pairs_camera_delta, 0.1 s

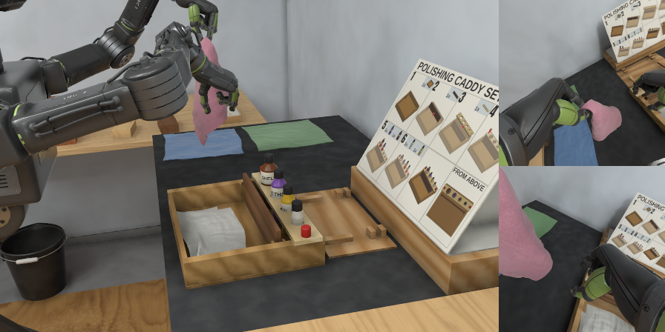R -72 -144 1275, -4 76 64, 97 -13 21, 29, tips 15 16 125, 15 77 126, 6 44 74, -10 40 66, -22 39 60. L -114 -331 1372, 8 98 19, -98 12 -18, 0, tips 15 -38 125, 17 -52 126, 6 -45 63, -10 -43 56, -22 -42 51. Base. Camera 591, -5 -92 -39

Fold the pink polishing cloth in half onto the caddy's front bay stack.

R: position x=+2 y=+3 z=-8 rotation rx=+4.5 ry=-0.6 rz=+0.9 grip=-1 thumb thumb_x=+0 thumb_y=+0 thumb_z=+0 index index_x=+0 index_y=+0 index_z=+0 middle middle_x=+0 middle_y=+0 middle_z=+0 ring ring_x=+0 ring_y=+0 ring_z=+0 little little_x=+0 little_y=+0 little_z=+0 | L: position x=+0 y=+0 z=-1 thumb thumb_x=+1 thumb_y=-15 thumb_z=-5 index index_x=+2 index_y=+13 index_z=-5 middle middle_x=+0 middle_y=+0 middle_z=+0 ring ring_x=+0 ring_y=+0 ring_z=+0 little little_x=+1 little_y=+0 little_z=+1 | base forward=+0 left=+0 turn_left=+0.0
